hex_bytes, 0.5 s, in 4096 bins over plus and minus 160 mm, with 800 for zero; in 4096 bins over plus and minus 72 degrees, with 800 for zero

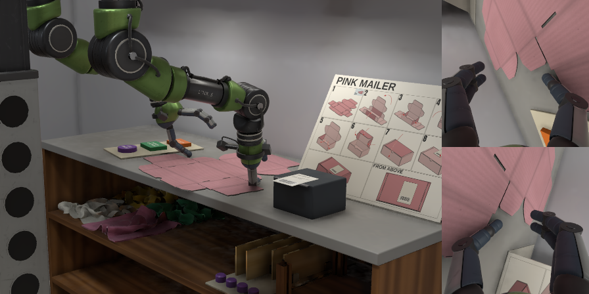R 92 440 1746, 18 62 77, 14 -79 60, 46, tips 0 -30 145, 12 33 146, -12 33 146. L -66 418 2022, 76 63 -17, -61 78 15, 96, tips 0 55 146, 12 -58 147, -12 -58 147. Base. Camera 476, 0 21 98, 100 0 0

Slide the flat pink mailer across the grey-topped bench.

9947626D97FE86E7A58B78007D480C800800800800800800A2095E5F680878F7AD2408008267F4800800800800800800800800800
